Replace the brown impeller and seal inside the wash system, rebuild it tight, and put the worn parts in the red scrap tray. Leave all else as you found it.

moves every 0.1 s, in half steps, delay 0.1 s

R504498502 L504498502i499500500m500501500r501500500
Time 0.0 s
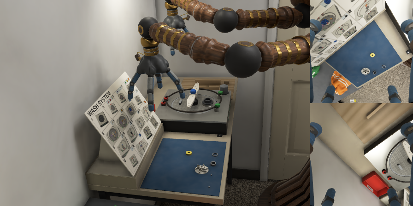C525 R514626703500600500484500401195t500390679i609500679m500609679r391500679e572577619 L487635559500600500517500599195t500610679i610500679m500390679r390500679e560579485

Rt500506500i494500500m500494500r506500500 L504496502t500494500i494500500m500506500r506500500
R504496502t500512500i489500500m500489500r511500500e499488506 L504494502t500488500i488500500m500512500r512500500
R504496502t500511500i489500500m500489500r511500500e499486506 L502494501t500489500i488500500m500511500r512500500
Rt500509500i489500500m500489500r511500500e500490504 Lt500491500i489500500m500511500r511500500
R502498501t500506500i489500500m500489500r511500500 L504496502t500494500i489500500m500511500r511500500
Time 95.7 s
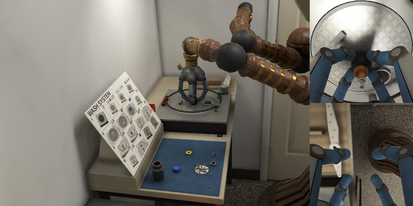C525 R614656707500600500549500413067t500457679i544501678m500544679r456500679e589600608 L531677633500600500524500597037t500528678i528500679m500472678r471500678e560593534

Lt500486493i477499488m499521489r521503489
hold
hold
L502478496500508500500m500521489e491516495
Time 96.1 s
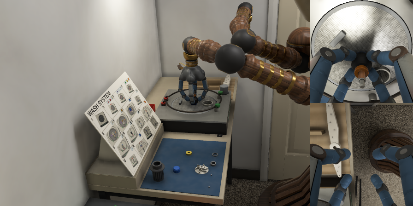C525 R614656707500600500549500413067t500457679i544501678m500544679r456500679e589600608 L531677633500600500525500597037t500529678i528500679m499472678r471501678e559594533

L500460487500518500500e484530483
L494458456500528500500r522501489e479552455
L488466425500536500500t500483491i475500486m500524487r525501487e476570430
L483476400500542500500t500481490i472500484m501527485r528501485e488556412
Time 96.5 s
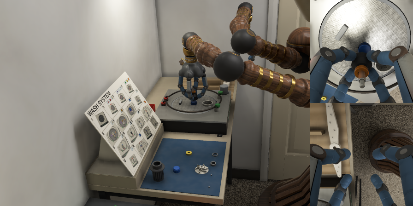C525 R614656707500600500549500413067t500457679i544501678m500544679r456500679e589600608 L530669627500600500540500592037t500529678i528500679m499472678r471501678e557599528

L481484388498546499500t500479488i469500481m501530482r530501482e505532405
L480490380497548501500i469500482e516526402
L482494381498548499500e521528407
L481496383498548499500t500479489r530502483e524530409
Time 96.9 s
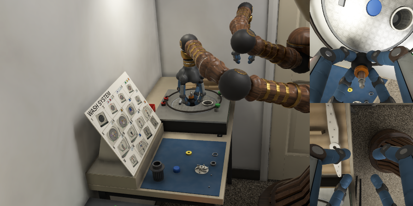C525 R614655707500600500549500413067t500457679i544501678m500544679r456500679e589600608 L526666602499600501569500572037t500528678i528500679m500472678r471500678e558608506

L479498382498550499500e530522414
L480500380498550499500e537512418
L482500381498548499500e539516423
L481498383497548501500e537528427
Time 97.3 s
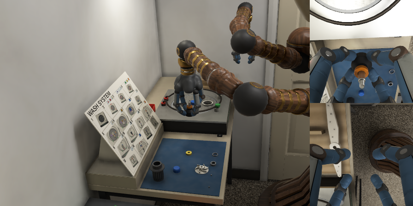C525 R614655707500600500549500413067t500457679i544501678m500544679r456500679e589600608 L521666576500600501591500541037t500528678i528500679m500472678r471501678e566612485

L480498385497548501500e536532433
L480498385498548499500e538528438
L481498383498548499500e548500444
L481498383497548501500e552496446
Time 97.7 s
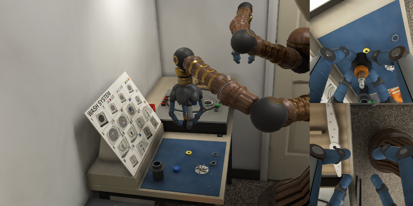C525 R614655707500600500549500413067t500457679i544501678m500544679r456500679e589600608 L517666553500600501600500510037t500528678i528500679m500472678r471501678e575619469

L482498386497548501500e543510453
L482504386497548501500e549500456
L480510385497546501500e549496460
L481520388497548501500e538518463
